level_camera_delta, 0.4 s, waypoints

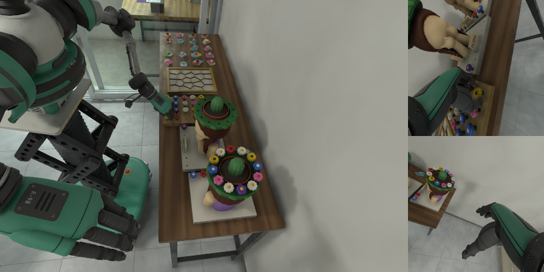R -137 359 103, 0 100 0, 100 0 -6, 96, tips 15 -12 123, 21 106 124, 4 106 125, -13 107 122, -28 104 102. L -107 770 733, 19 94 28, -83 0 56, 14, tips 15 -26 124, 15 -67 125, 7 -43 74, -10 -40 66, -21 -39 60. Base. Camera 814, 7 77 63, 100 -10 0

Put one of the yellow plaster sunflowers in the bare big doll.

L500480500500503500486t501492498i501510497m500500498r500500498l500500498 B500500500
